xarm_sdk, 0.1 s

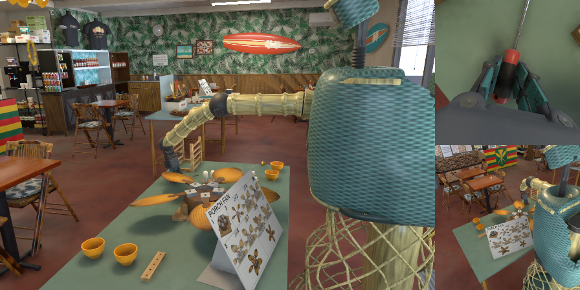R 916 -471 784, -18 -20 -96, -75 67 0, 32. Base. Camera 266 1191 1491, 22 -94 -27, -97 -23 -2
arm.set_servo_cartesian([916.1, -470.9, 784.4, -180.0, -15.6, -131.7])
arm.set_gripper_position(240)
base.move(0.0, 0.0, 0.0)

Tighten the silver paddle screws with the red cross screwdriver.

arm.set_servo_cartesian([916.3, -471.1, 782.9, -180.0, -15.4, -131.6])
arm.set_gripper_position(171)
